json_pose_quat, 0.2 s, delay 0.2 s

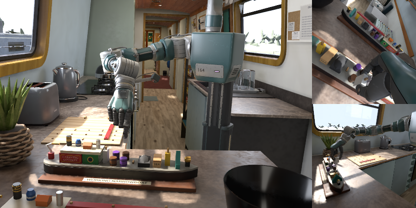R 625 -20 133, 2 3 -100, 84 55 3, 11, tips 15 28 124, 16 64 125, 7 45 63, -10 42 56, -22 42 51. Base. Camera 1281 546 419, -80 -56 -21, -57 82 4
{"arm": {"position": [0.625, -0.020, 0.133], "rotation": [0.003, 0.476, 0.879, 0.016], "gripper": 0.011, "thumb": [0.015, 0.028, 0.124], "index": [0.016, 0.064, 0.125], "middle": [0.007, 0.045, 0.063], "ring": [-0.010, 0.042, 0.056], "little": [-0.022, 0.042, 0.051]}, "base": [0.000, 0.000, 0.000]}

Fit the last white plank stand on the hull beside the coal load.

{"arm": {"position": [0.645, 0.032, 0.099], "rotation": [0.003, 0.496, 0.868, 0.016], "gripper": 0.000, "thumb": [0.016, 0.041, 0.121], "index": [0.017, 0.053, 0.122], "ring": [-0.010, 0.042, 0.057]}}
